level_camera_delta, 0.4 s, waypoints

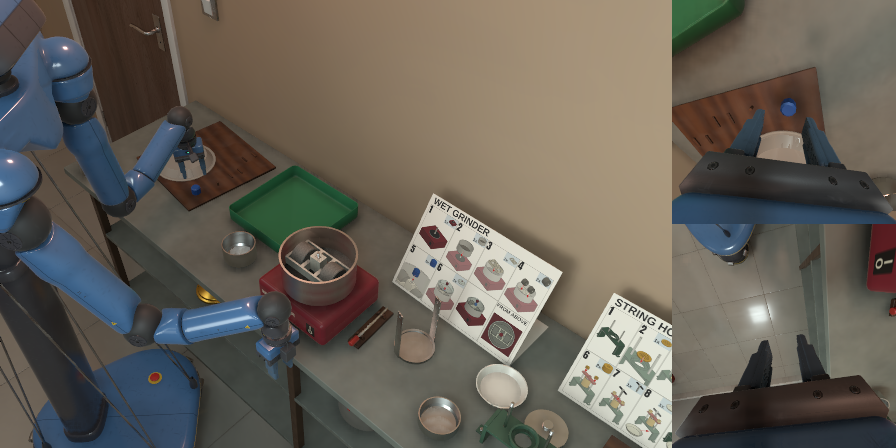R -134 1360 916, 0 100 0, 70 0 71, 36. L -468 1387 1695, 4 100 7, -97 5 -23, 54. Base. Camera 2278, 0 69 72, 100 0 0

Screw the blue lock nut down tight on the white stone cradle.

R500500500 L490542512493497503500 B501500500
